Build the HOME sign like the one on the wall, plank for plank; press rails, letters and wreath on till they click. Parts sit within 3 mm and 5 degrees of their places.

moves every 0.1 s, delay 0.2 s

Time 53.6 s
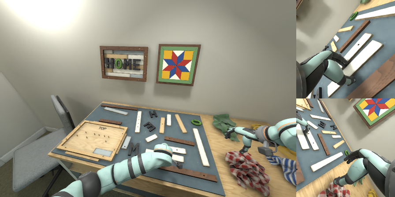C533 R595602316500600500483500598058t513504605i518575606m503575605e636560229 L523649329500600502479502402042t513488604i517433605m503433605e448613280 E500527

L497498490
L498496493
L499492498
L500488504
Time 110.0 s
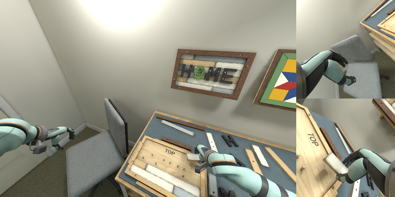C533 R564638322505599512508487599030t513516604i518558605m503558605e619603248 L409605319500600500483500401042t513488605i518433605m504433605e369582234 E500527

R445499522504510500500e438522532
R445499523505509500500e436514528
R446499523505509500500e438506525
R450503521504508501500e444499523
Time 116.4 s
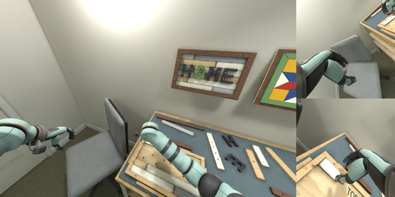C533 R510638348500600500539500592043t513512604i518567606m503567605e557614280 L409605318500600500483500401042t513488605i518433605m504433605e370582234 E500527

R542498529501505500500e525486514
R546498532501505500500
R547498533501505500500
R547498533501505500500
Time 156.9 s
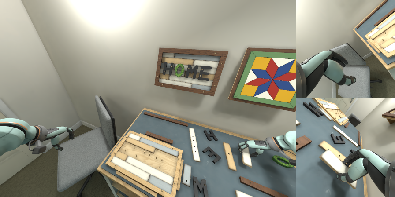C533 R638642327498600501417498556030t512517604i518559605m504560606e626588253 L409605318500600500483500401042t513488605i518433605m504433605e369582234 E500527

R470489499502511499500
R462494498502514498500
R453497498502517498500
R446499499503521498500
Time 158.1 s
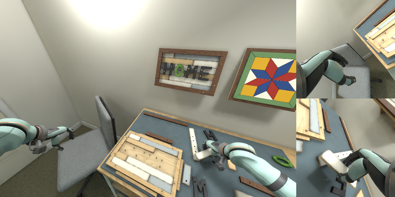C533 R580639327510599510479492597030t512517604i518559605m504560606e621604238 L409605319500600500483500401042t513488605i518433605m504433605e369582234 E500527

R439499499506523500500
R440499499506522500500
R443501498506520500500e427520511
R449503498505516500500e440510508
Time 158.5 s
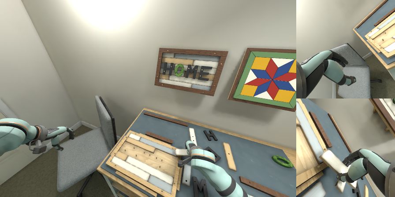C533 R553638327514598516515482597030t512517604i518559605m504560606e592626247 L409605318500600500483500401042t513488605i518433605m504433605e369582234 E500527

R462505499504509500500e459503505
R475506499502504500500e477500503
R488503498
hold
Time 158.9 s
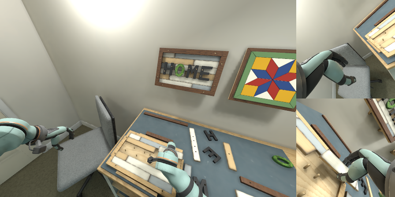C533 R531640327519596519537475589030t512517604i518559605m504560606e566631250 L409605318500600500483500401042t513488605i518433605m504433605e370582234 E500527

hold
hold
hold
R501499500
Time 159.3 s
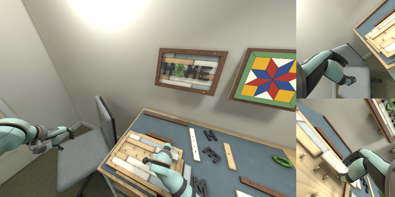C533 R527641327519596519538474589030t512517604i518559605m504560606e562631251 L409605318500600500483500401042t513488605i518433605m504433605e370582234 E500527

R501501500
R502503499501499500500
R502506499
R502507499
R501507499
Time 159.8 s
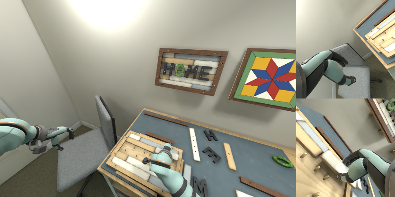C533 R528642327519596520538474589030t512517604i518559605m504560606e564631251 L409605318500600500483500401042t513488605i518433605m504433605e370582234 E500527

R500506500
R499504500
R499501500
R498499500
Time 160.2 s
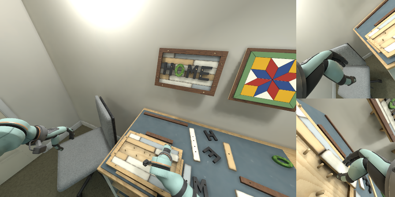C533 R528646327519596520537474589030t512517604i518559605m504560606e565631250 L409605318500600500483500401042t513488605i518433605m504433605e370582234 E500527

R497498500
R499499500501500502500
R501501500502500504500
R501502499503500505500
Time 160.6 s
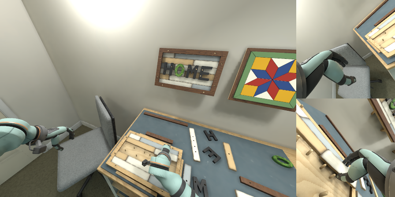C533 R526646328519596520537474589030t512517604i518559605m504560606e564631251 L409605318500600500483500401042t513488605i518433605m504433605e370582234 E500527

R501502499503500505500
R501502499502500504500
R501501499501500503500
R501500499
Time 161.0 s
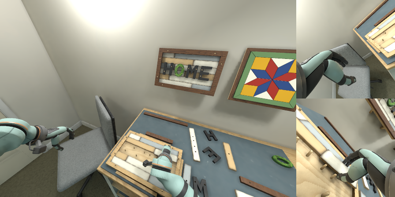C533 R526647328513596524539473588030t511518604i518559605m504560606e566632249 L409605318500600500483500401042t513488605i518433605m504433605e369582234 E500527

R501499499500500501500
hold
hold
Rt502507499i500496499m500497499
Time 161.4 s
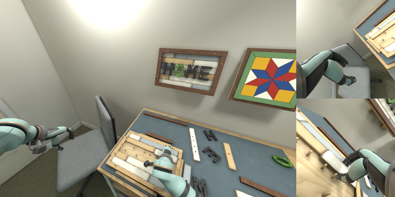C533 R526648328510596525540474588030t511518604i518559605m504560606e568632249 L409605318500600500483500401042t513488605i518433605m504433605e370582234 E500527

Rt499500500i500499500m500499500
Rt500499500i500501500m500501500
Rt500499500i500502500m500502500
Rt500499500i500503500m500503500
Rt500498500i500503500m500503500
R501499499t501495500i500505500m500505500
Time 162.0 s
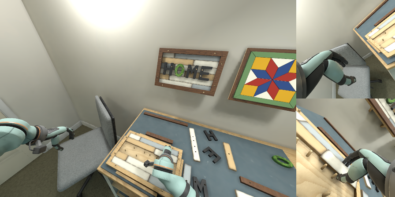C533 R526648328510596525540474588033t511515605i518561606m503561606e568632249 L409605318500600500483500401042t513488605i518433605m504433605e370582234 E500527

Rt501497500
Rt502497500
hold
hold
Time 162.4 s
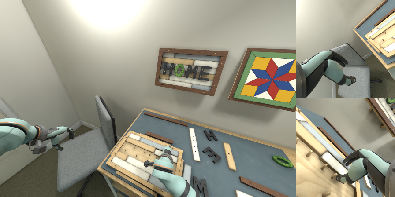C533 R526648328510596525540474588040t511513604i518565606m503566606e568632249 L409605318500600500483500401042t513488605i518433605m504433605e370582234 E500527

R501498499t502498500
hold
R501497500t501499500
R501497502t499500500
R503498504e504498507
R504499505
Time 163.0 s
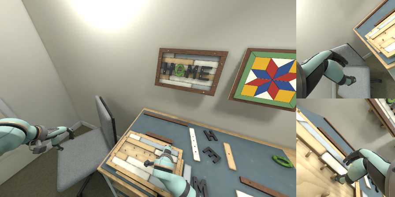C533 R527647328510596524540474588043t513511604i518566606m503567606e568632249 L409605318500600500483500401042t513488605i518433605m504433605e370582234 E500527

R504499505
R503498504
hold
R501499499t500503500
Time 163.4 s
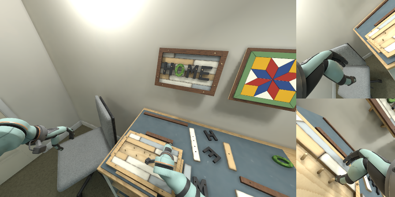C533 R528647330510596524540474588044t512510604i518566606m503567606e569631251 L409605318500600500483500401042t513488605i518433605m504433605e370582234 E500527

R500498497t501504500
R499493496t501504500
R500484497499500501500t501504500
R501480499494500503500t500502500
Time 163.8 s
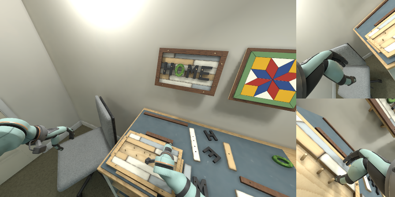C533 R527647330510596524540474588043t513511604i518566605m503567606e569631251 L409605318500600500483500401042t513488605i518433605m504433605e370582234 E500527

R501483501487500505500t500499500e479498508
R501487501484500506500e481495513
R501491501486499506500e484495512
R502494500491499504500e487497507
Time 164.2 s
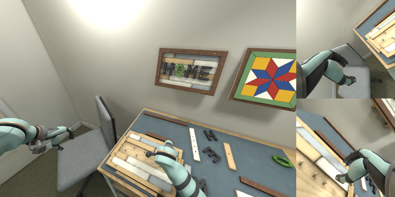C533 R527640330504599511541488590041t513513604i518566605m503567606e563631252 L409605318500600500483500401042t513488605i518433605m504433605e370582234 E500527

hold
hold
hold
hold
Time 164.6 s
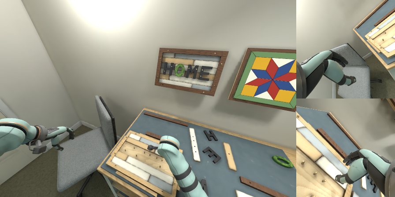C533 R527638329499600500541501591042t513512604i518566605m503567606e558630255 L409605318500600500483500401042t513488605i518433605m504433605e370582234 E500527

hold
R502499500500501500500
hold
R502498499500500500500
hold
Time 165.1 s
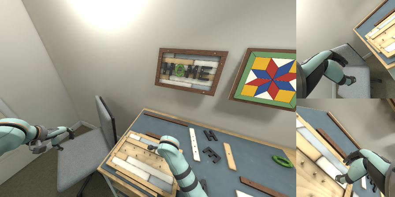C533 R528638329499600500541501591042t513512604i518566606m503567606e558630255 L409605318500600500483500401042t513488605i518433605m504433605e370582234 E500527

R501499499
R502499500500498500500t500497500i500503500m500502500
R509499503500490500500t500492500i500508500m500507500e524498507
R517499507500481500500e545494510
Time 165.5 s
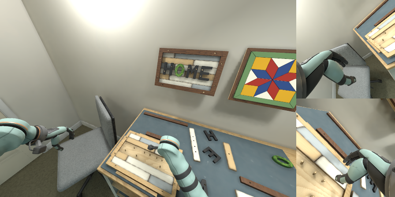C533 R528638329500600500541501591042t513512604i518566606m503567606e558630255 L409605318500600500483500401042t513488605i518433605m504433605e370582234 E500527

R527499511500471501500e563488510
R534499513500462501500
R537498514500458501500
R538497515501457502500
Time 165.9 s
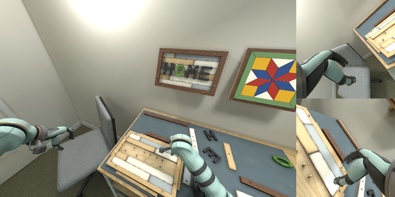C533 R536639333500600499506501600057t513505604i518574606m503574606e576627259 L409605318500600500483500401042t513488605i518433605m504433605e370582234 E500527

R538498515501457502500
R538498516501457501500e531472508
R538497516501458501500e517476515
R538498516501459501500e507477522
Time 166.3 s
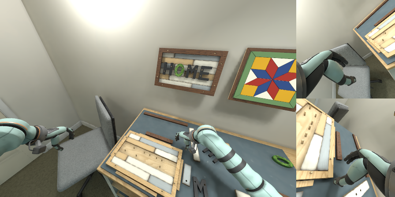C533 R552639340500600499444500583057t513504604i518574606m503574606e602613261 L409605318500600500483500401042t513488605i518433605m504433605e369582234 E500527

R538503517501461501500e498480527
R537507516501466501500e491482530
R530511512501478501500
R520512508501491500500
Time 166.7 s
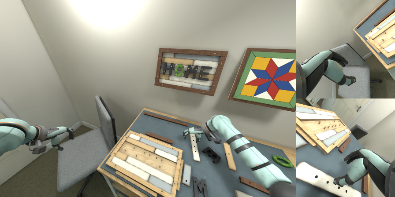C533 R569640348498600500406498535057t513504604i518574606m503574606e606603270 L409605318500600500483500401042t513488605i518433605m504433605e369582234 E500527

R510508503
hold
R501499498500500499500
hold
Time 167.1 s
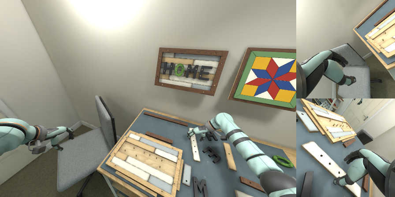C533 R577644351497600501402497522057t513504604i518574606m503574606e603600276 L409605318500600500483500401042t513488605i518433605m504433605e369582234 E500527

R500500499t500504500i500498500m500497500
R499504499t500506500i500496500m500495500
R499508499i500496500
R500510498t500505500i500496500m500495500
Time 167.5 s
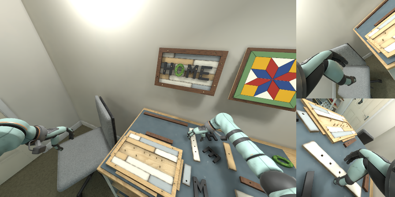C533 R577645351498600500402498522055t513506604i518573606m503573606e603600276 L409605318500600500483500401042t513488605i518433605m504433605e369582234 E500527

R500511498t500505500i500496500m500494500
R500508499i500495500
R500505499t500504500i500495500m500494500
Rt500504500i500495500m500494500
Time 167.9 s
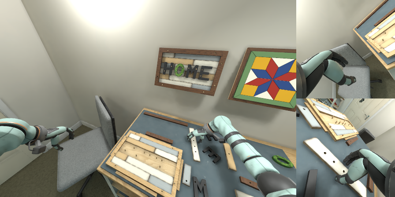C533 R576650351498600500402498522043t513512604i518568606m503566606e601602276 L409605318500600500483500401042t513488605i518433605m504433605e369582234 E500527

R501499499t500504500i500494500m500494500
Rt500504500i500494500m500494500
Rt500501500i500494500m500499499
Rt500499500i500494500
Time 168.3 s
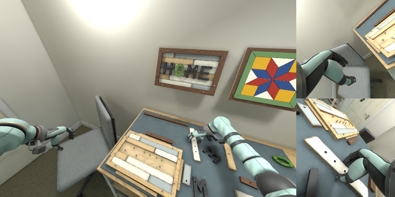C533 R577651351498600500402498522033t513515605i518562606m503560606e601602276 L409605318500600500483500401042t513488605i518433605m504433605e369582234 E500527

Rt500503500i500498500m500497499
Rt500509499i500496499m500495499
R500499499t501515497i500493498m500494499
Rt501516497i500492498
Rt501516497i500492498m500494499
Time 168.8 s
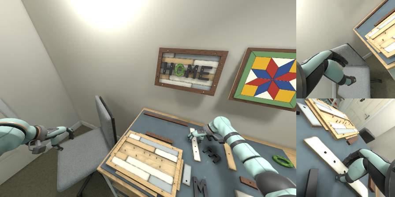C533 R577651351498600500402498522031t513515605i518558606m503558605e601602276 L409605318500600500483500401042t513488605i518433605m504433605e369582234 E500527

Rm500493498
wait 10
Rt500516497
hold
hold
hold
R500499499
hold
hold
R500489499
R500479499
R500477499
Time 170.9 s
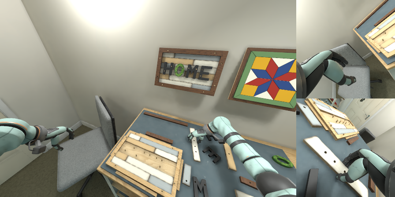C533 R576651351498600500402498522030t513516605i518558605m503558606e601602276 L409605318500600500483500401042t513488605i518433605m504433605e369582234 E500527

R500480499
R500488499
hold
hold
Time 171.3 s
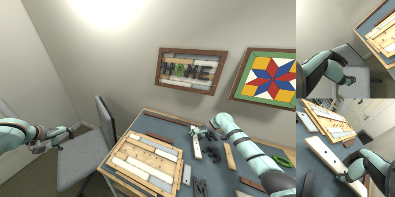C533 R576643351498600501402498522029t513516605i518558605m503558606e603600276 L409605318500600500483500401042t513488605i518433605m504433605e369582234 E500527

hold
R493492496500506500500
R484486493500513499500
R478489490500519499500
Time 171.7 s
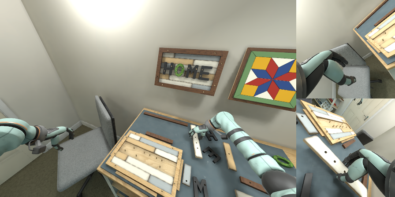C533 R576641351498600500403498523029t513516605i518558605m503558606e604599276 L409605318500600500483500401042t513488605i518433605m504433605e369582234 E500527

R472495488499524500500
R465498486499530500500
R458499484500535500500e494519482
R454499482500537500500e484524487
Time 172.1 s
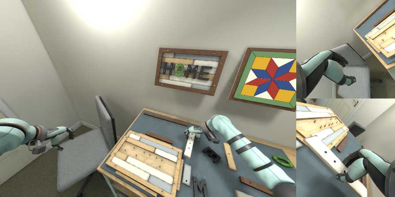C533 R565638347500600500416500554029t513516605i518558605m503558606e607603269 L409605318500600500483500401042t513488605i518433605m504433605e369582234 E500527

R454499482500539500500e474526494
R453499482501540500500e462529499
R453498483501540500500e447530501
R454498483501540500500e433529500
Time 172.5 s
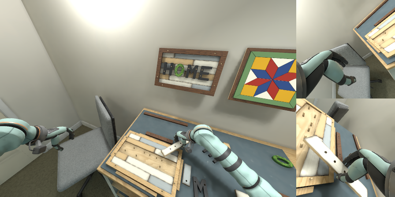C533 R544639339501600500459501591029t513516605i518558605m503558606e601613263 L409605318500600500483500401042t513488605i518433605m504433605e369582234 E500527

R454499483501539499500e424524497
R455503482500535499500e429515498
R457507483500529499500e439507496
R467509487501518499500
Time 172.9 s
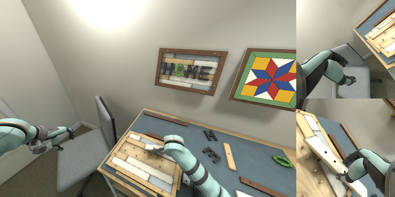C533 R524639332500600501517499598029t513516605i518558605m503558606e574625262 L409605318500600500483500401042t513488605i518433605m504433605e370582234 E500527

R480509491501507499500
R491506495500502500500
hold
hold
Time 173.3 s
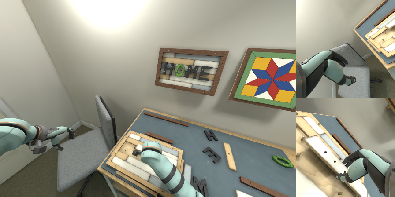C533 R511643327502600501539498592029t513516605i518558605m503558606e555627260 L409605318500600500483500401042t513488605i518433605m504433605e370582234 E500527

hold
R502500500
R503501500
R502502500
